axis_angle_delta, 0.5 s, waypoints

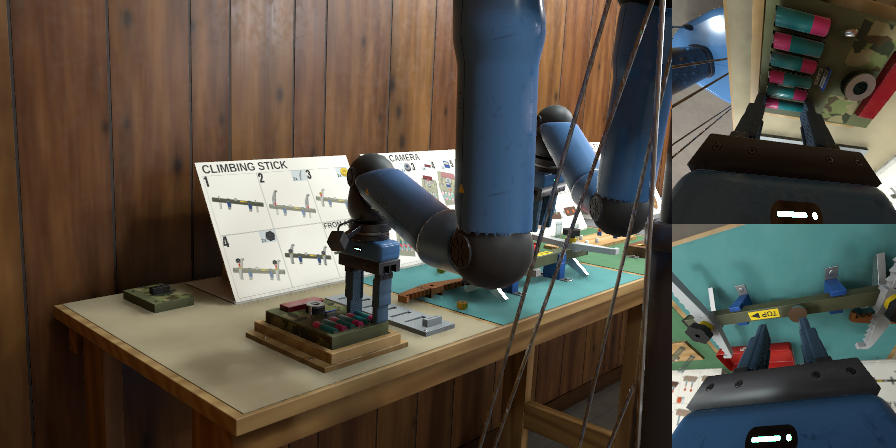R 377 -425 965, 15 -10 -98, 2 99 -10, 42. L 348 131 880, 0 0 -100, 100 0 0, 50. Base. Camera -431 922 1226, 72 -67 -18, -67 -74 2

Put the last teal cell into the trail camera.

right position: 0.0 0.0 0.0
left position: 0.0 0.1 0.0; rotation: 0.50 0.32 0.80 0.1; gripper: 6.5
base: 0.0 0.0 0.0
